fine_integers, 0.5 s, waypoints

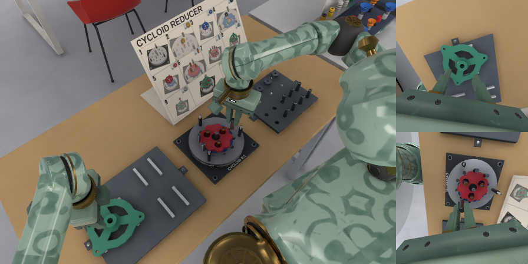R 420 18 142, 0 0 -100, 84 54 0, 11. L 357 430 116, 1 1 -100, 96 -29 0, 50. Base. Camera 66 308 754, 50 -25 -83, -48 -88 -2
41972,1780,14226,15097,27546,-42,1075,35711,42970,11623,-25273,-18650,-131,5009,0,0,0

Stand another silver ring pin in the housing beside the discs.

40382,8951,10857,15064,27522,-31,775,35785,42949,11600,-25275,-18662,-123,5009,7,23,-5
